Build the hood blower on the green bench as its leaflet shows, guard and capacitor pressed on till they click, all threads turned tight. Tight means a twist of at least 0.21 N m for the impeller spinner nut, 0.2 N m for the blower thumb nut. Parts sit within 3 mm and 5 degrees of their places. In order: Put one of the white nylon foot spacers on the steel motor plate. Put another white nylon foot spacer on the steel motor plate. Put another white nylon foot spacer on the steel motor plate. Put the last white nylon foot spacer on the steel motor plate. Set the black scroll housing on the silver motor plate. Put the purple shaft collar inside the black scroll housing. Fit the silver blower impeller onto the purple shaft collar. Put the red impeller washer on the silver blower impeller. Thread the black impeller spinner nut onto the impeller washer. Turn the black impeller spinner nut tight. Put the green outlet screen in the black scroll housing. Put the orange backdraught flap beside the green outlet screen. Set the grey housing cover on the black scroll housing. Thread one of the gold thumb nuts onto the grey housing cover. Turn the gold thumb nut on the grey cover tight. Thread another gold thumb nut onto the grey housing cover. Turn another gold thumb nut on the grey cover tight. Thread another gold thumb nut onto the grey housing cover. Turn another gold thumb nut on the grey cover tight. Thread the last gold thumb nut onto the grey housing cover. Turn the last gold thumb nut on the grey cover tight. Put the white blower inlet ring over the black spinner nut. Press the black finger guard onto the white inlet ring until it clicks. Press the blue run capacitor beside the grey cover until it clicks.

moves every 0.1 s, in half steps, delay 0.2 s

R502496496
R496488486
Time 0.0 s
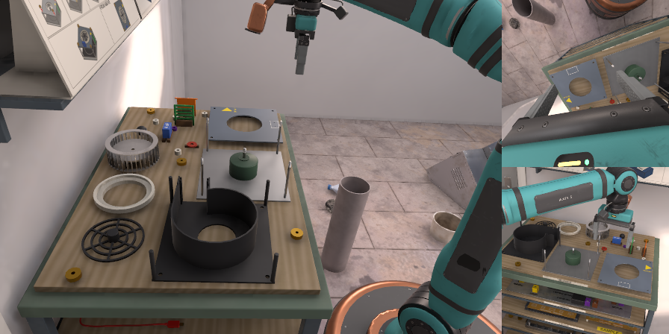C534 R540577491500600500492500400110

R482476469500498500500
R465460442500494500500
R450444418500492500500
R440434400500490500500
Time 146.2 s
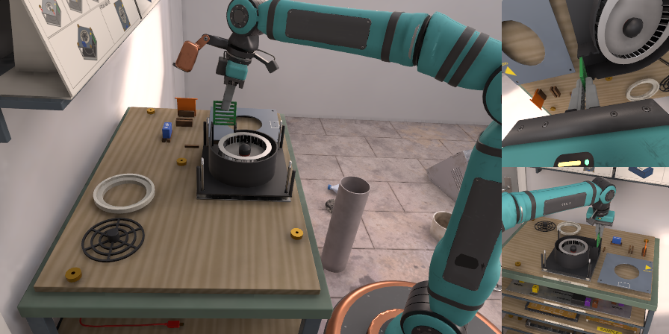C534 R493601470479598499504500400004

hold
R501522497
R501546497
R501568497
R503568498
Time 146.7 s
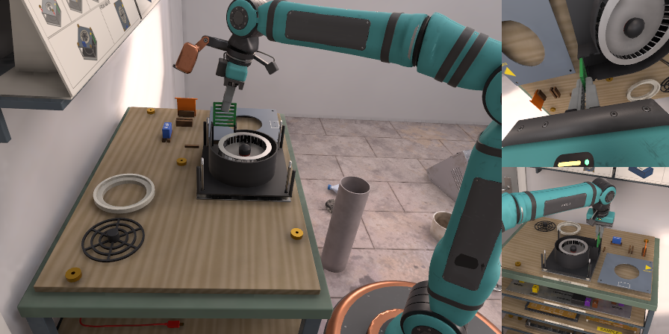C534 R493602470479598499504500400004

R503556498
R503538498
hold
R502504499
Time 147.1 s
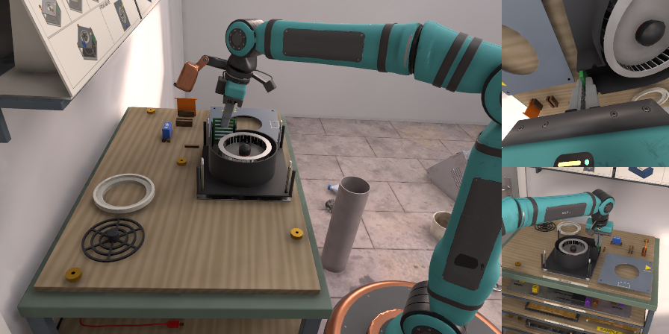C534 R492614470479598499504500400004

hold
hold
R501498497498500501510
hold
R503498498500500500500
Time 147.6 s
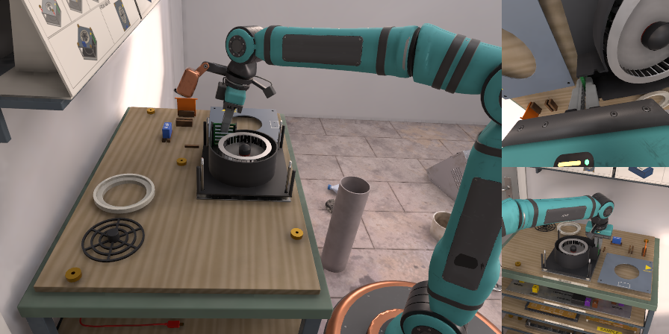C534 R493617470479598499504500400004

R503498498
hold
hold
hold
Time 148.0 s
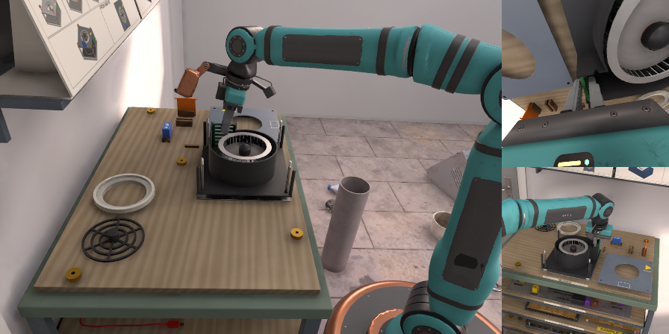C534 R493617470479598499504500400014

R502474499
R502454499
R499444506
R494452516500500500507
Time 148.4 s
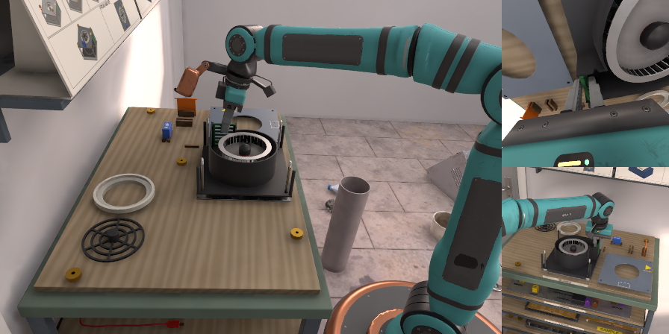C534 R493615470479598499504500400014

R478466543
R461476573
R441494597
R429510610
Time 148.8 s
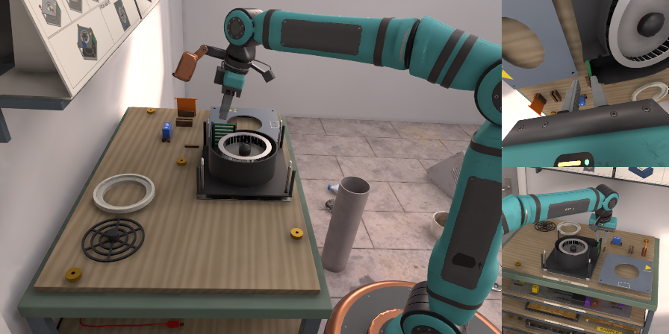C534 R490607474479598499504500400021

R422524615501500497500
R420530616
R422524619
R427516616501500502500
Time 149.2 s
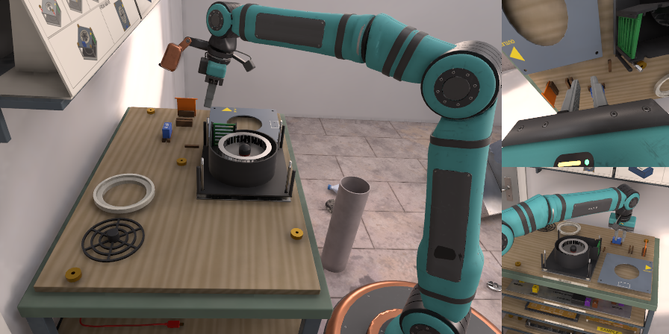C534 R478609494480598498504499400021

R435510606
R443512589
R456512562
R470510538
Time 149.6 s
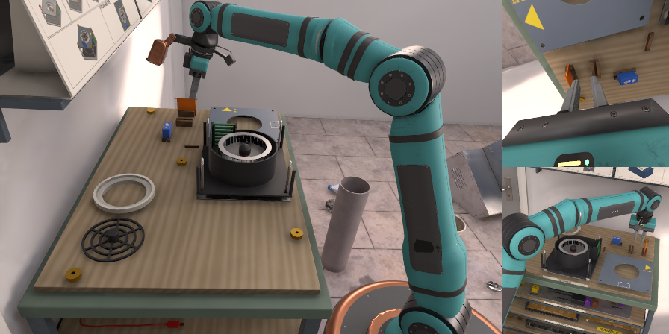C534 R465613514480598498504499400021

R484504520
hold
hold
hold
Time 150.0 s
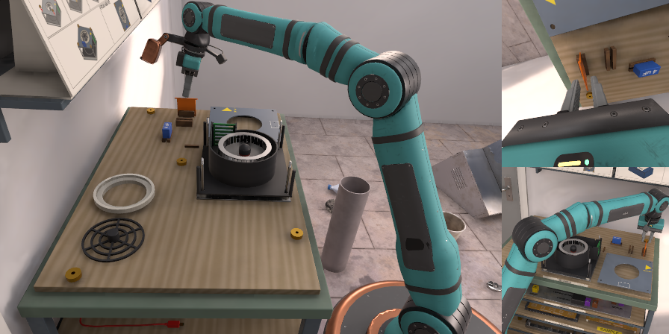C534 R459615521480598498504499400021

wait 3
R503516498501498502500
R503534498
R503540498
R502532499
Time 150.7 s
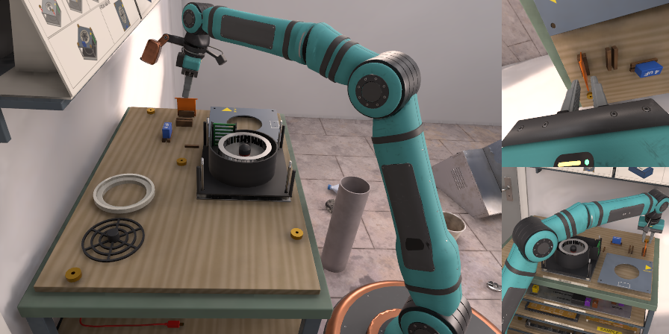C534 R459617522479598499505500400021

R502516499
hold
hold
R502496496502498499479
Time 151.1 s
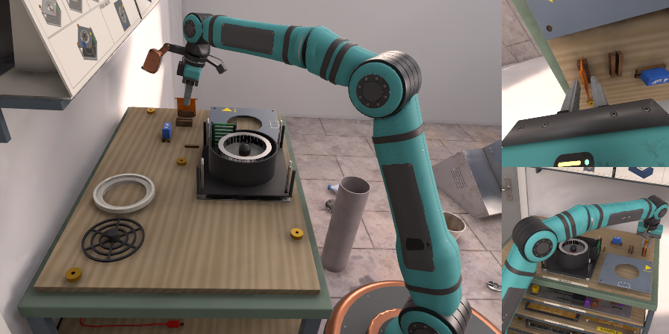C534 R459623522479598499505500400021

hold
hold
hold
hold
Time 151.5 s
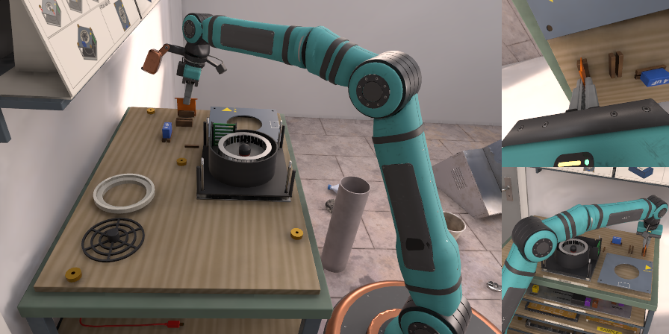C534 R459623522479598499506500400003

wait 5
R502476499
R503460498
R509452492
R520460483
R540466462
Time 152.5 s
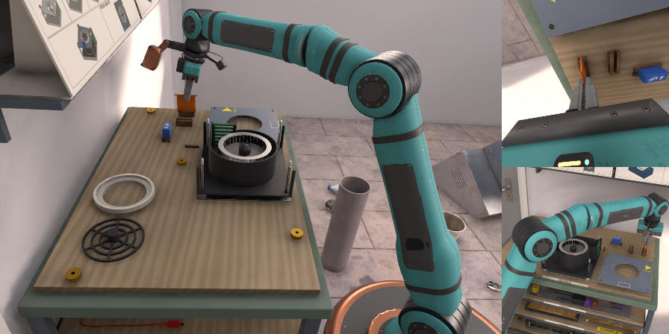C534 R459619522480598499506500400002

R562468441
R578468418
R586464404
R586458394500502500500
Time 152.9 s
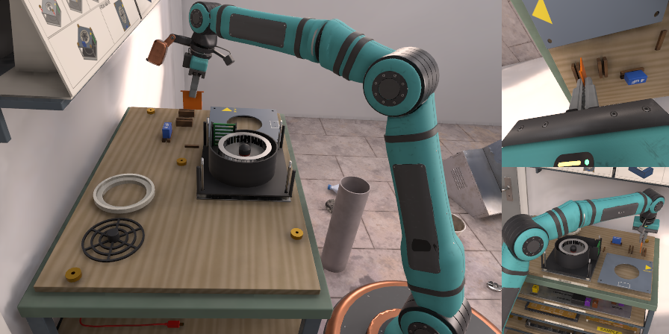C534 R467613515479598499506501400002

R584450394
R578442392
R573440391
R565444387498502501500
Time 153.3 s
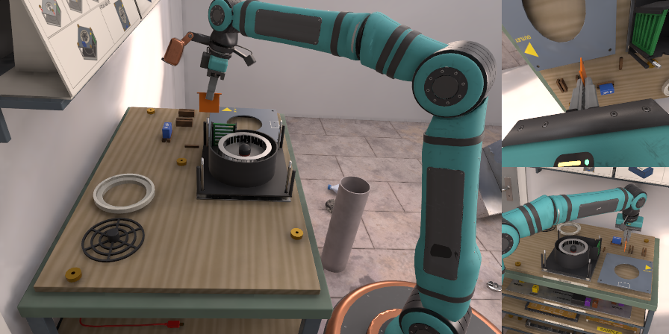C534 R481606497479598500505501400002

R555452383
R537470391
R519486404
R504500428499500498500
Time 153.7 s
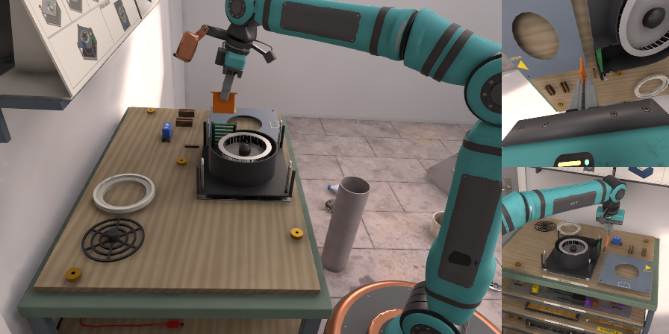C534 R492597477478598500504501400002

R496506450
R497504473
hold
hold
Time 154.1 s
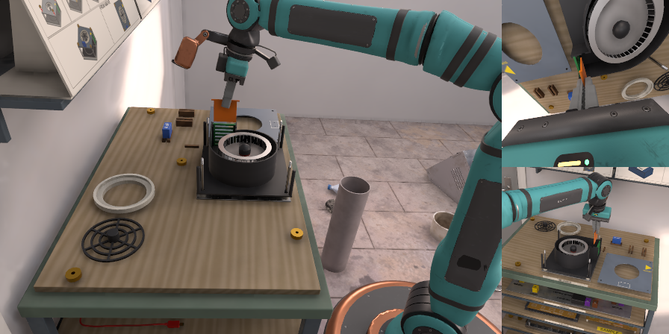C534 R493597465479598500504500400002

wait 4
R501500497
R498504497
R498508497
R501510497
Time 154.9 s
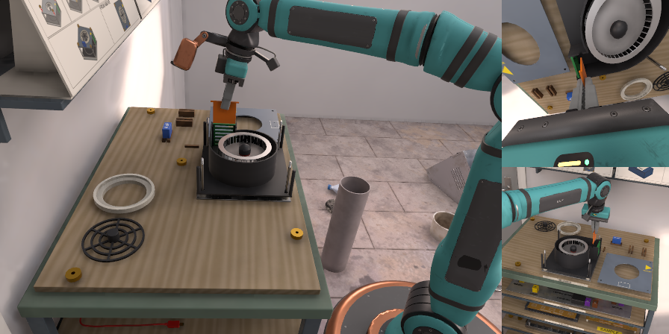C534 R493598465479598499504500400002

R502510499
R503508498
R502510499
R502510499
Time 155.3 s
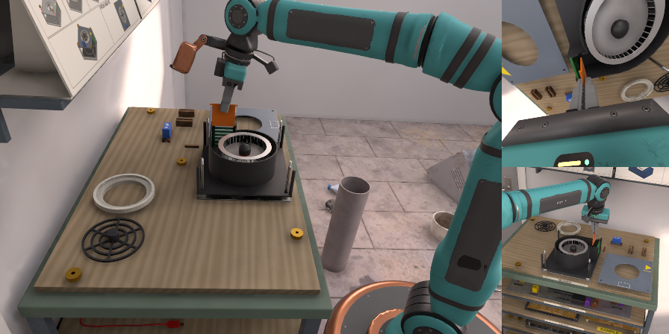C534 R492600464479598499504500400002

R502508499
hold
hold
hold
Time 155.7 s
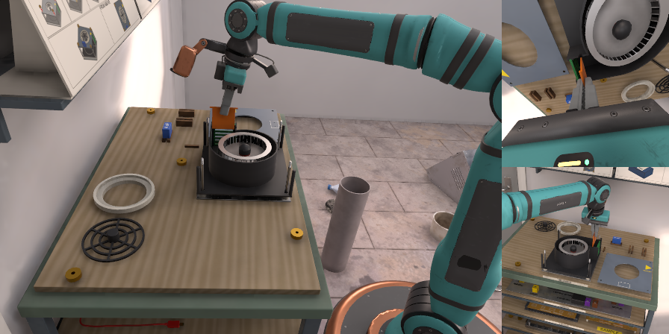C534 R492602465479598499504500400002

R502516496
R501536497
R502552499
R502550499
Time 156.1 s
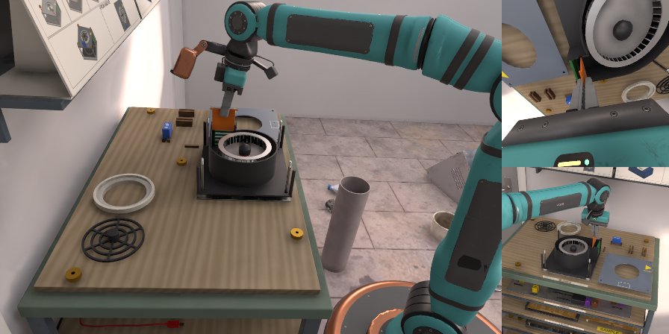C534 R492604464479598499504500400002

R503540498
R503526498
R502512499
R502504499
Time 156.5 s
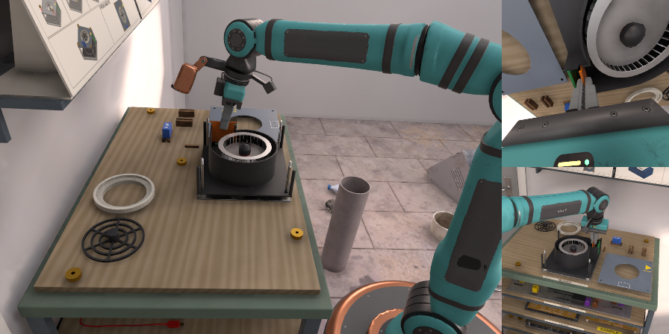C534 R492612464479598499504500400002

hold
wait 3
R502500496
R502504496502500499500
R503506498
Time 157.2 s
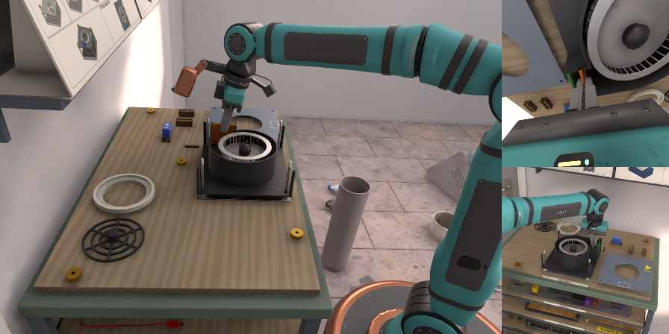C534 R492614465479598499504500400002

R502508499
R502508499
R502506499
hold
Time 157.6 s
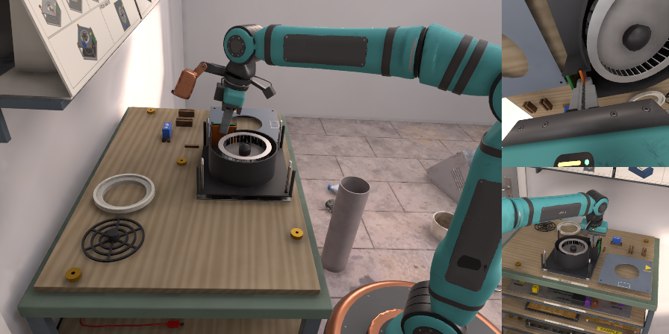C534 R492615464480598500504501400002

R503500498
hold
hold
hold
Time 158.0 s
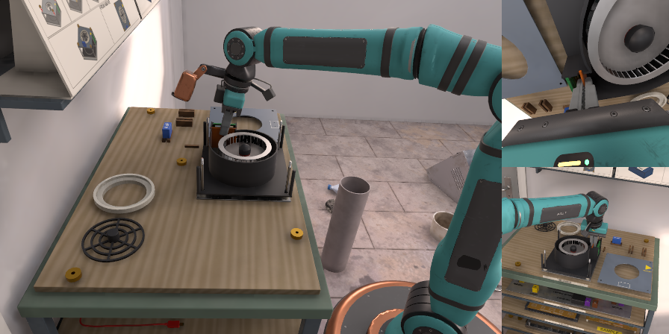C534 R492616464480598500504501400002

R502496499500500500510
R502496499500500500508
hold
R501498497
hold
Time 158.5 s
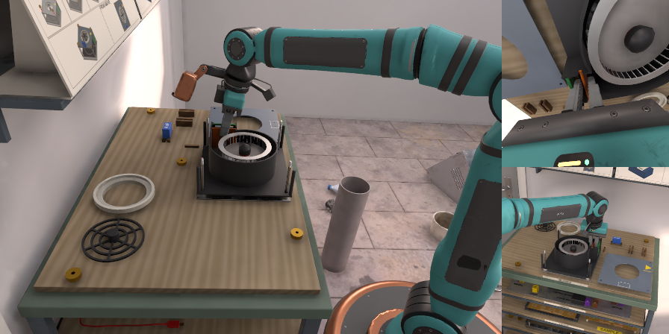C534 R492616464480598500504501400012

hold
hold
hold
R503474498
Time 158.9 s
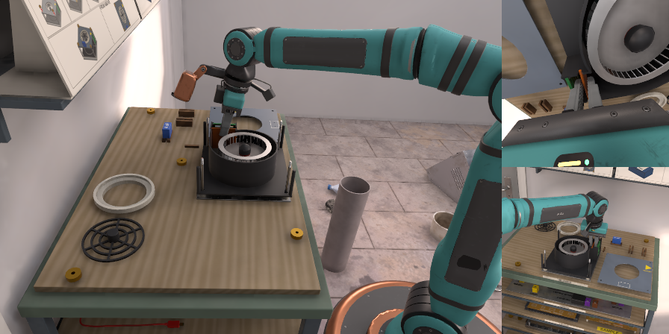C534 R492616464480598500504501400010

R503454501
R505444511
R508454528500500500540
R513468565500500496540
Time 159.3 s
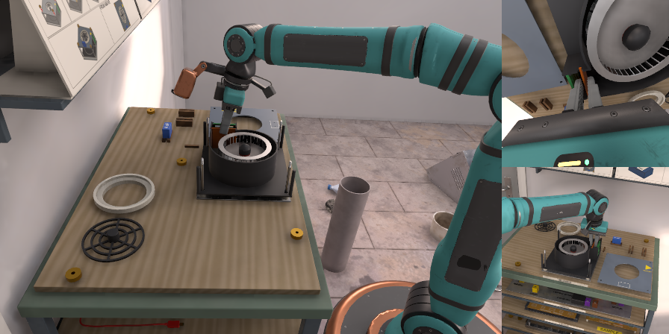C534 R492613464480598500504501400010

R521480598500500493540
R527498630500500488539
R530512642501500487500
R533526647502500484500
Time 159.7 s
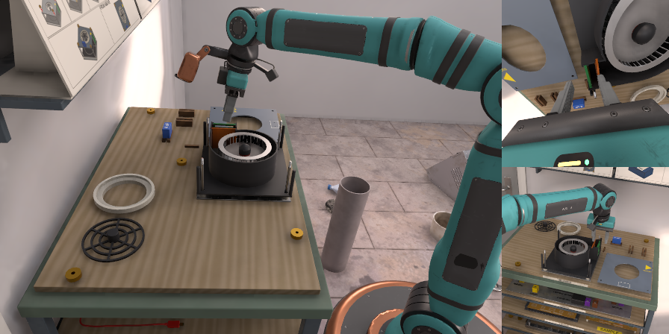C534 R494607474482598500504501400050

R532534646502500484500
R535544642502500484500
R531550637500500486500
R528554620501500487500
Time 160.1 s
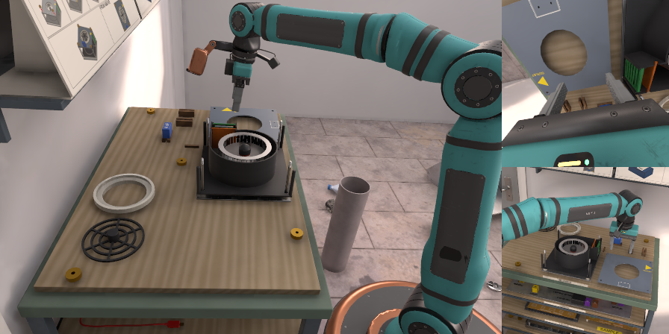C534 R500611500490599500504500400073

R522554600501500490500
R517546570503500493500
R511536543502500496500
R506520520
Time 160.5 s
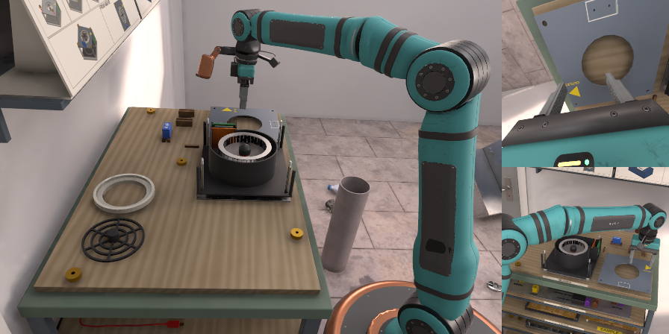C534 R504620522498600499504499400073

hold
hold
hold
hold
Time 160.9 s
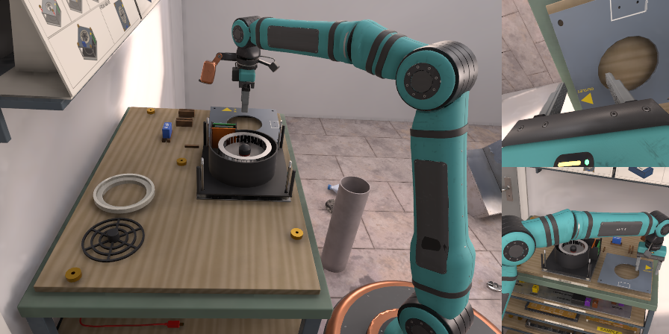C534 R506625528499600500504500400073

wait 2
R501512497
R501526497499498498500
R501532497
R502526499
R503514498
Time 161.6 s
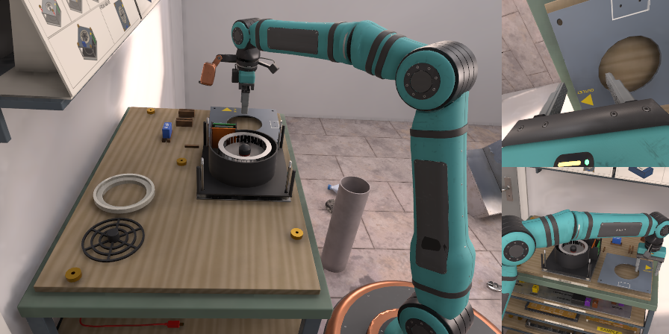C534 R505627528500600500504500400073

hold
hold
hold
R502496499500500500473
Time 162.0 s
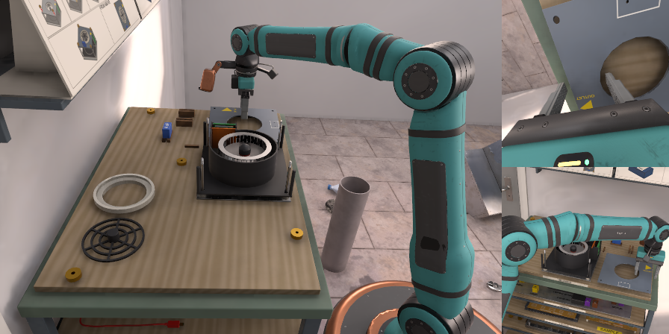C534 R505631528500600500505500400073

hold
hold
hold
hold
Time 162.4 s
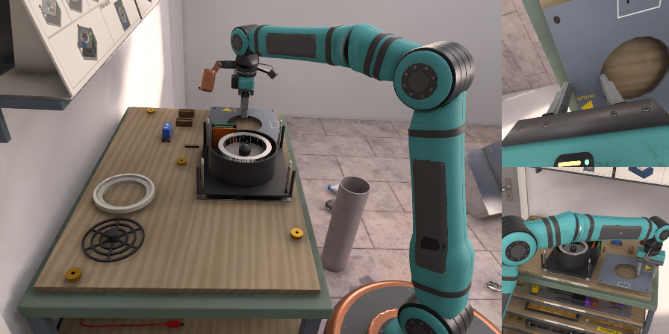C534 R506631528500600500505500400054

hold
R505470497500500500490
R508440495
R513398487
R514376477500502500500
R510372453
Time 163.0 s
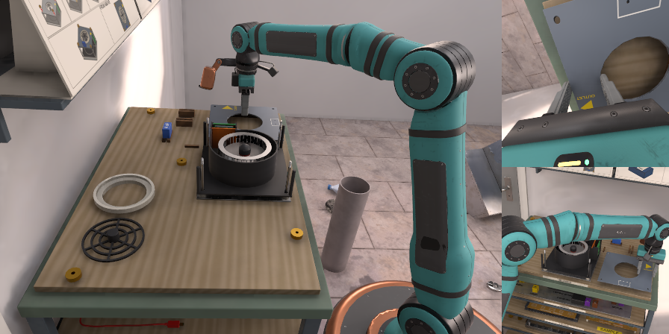C534 R506628528500600500505500400053

R504386426
R499414391
R496440369
R497466352
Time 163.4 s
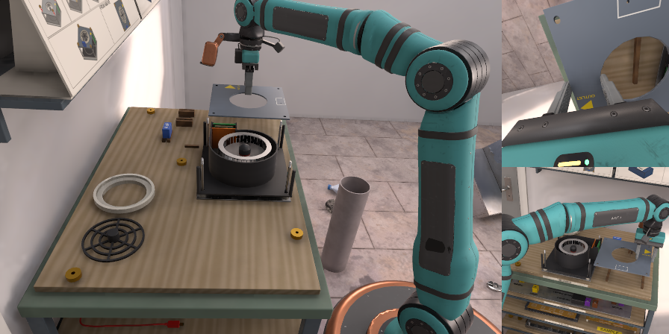C534 R507607521500600500504500400053

R501484347
R501500347498500501500
R501512350
R499520362
